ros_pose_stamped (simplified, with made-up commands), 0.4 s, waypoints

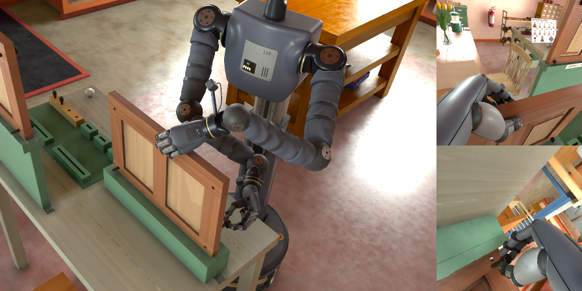R 547 168 112, 96 -29 -2, 23 80 -56, 8, tips 16 33 124, 24 56 125, 6 57 125, -10 43 56, -22 42 51. L 599 -40 380, -20 -68 -70, -94 33 -6, 18, tips 17 -31 124, 22 -65 126, 4 -64 124, -13 -62 121, -26 -60 108. Base. Camera 1399 510 1194, -69 -33 -65, -51 86 10
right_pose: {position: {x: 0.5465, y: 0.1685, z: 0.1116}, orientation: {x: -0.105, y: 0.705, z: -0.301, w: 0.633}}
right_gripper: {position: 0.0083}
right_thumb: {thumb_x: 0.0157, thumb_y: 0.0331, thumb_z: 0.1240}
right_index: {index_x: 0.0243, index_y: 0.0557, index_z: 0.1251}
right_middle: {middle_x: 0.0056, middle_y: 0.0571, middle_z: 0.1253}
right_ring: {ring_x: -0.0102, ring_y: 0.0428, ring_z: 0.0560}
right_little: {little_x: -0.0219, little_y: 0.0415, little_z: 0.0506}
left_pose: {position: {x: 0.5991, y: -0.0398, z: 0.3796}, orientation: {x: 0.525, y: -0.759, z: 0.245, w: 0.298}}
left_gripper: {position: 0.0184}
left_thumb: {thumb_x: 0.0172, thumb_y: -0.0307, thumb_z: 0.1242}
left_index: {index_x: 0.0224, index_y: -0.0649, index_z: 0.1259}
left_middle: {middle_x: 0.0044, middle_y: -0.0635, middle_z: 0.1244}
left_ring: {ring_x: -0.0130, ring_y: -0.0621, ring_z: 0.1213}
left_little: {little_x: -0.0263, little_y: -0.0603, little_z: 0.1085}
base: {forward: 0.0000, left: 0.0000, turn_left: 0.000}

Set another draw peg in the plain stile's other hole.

right_pose: {position: {x: 0.5620, y: 0.1803, z: 0.1043}, orientation: {x: -0.123, y: 0.701, z: -0.297, w: 0.637}}
right_gripper: {position: 0.0000}
right_thumb: {thumb_x: 0.0162, thumb_y: 0.0443, thumb_z: 0.1208}
right_index: {index_x: 0.0224, index_y: 0.0510, index_z: 0.1235}
right_middle: {middle_x: 0.0058, middle_y: 0.0510, middle_z: 0.1227}
right_ring: {ring_x: -0.0104, ring_y: 0.0430, ring_z: 0.0559}
right_little: {little_x: -0.0212, little_y: 0.0407, little_z: 0.0513}
left_pose: {position: {x: 0.5992, y: -0.0405, z: 0.3779}, orientation: {x: 0.526, y: -0.758, z: 0.244, w: 0.298}}
left_gripper: {position: 0.0035}
left_thumb: {thumb_x: 0.0189, thumb_y: -0.0627, thumb_z: 0.1102}
left_index: {index_x: 0.0211, index_y: -0.0487, index_z: 0.1207}
left_middle: {middle_x: 0.0043, middle_y: -0.0534, middle_z: 0.1198}
left_ring: {ring_x: -0.0122, ring_y: -0.0587, ring_z: 0.1202}
left_little: {little_x: -0.0262, little_y: -0.0588, little_z: 0.1082}
base: {forward: 0.0002, left: 0.0000, turn_left: 0.000}
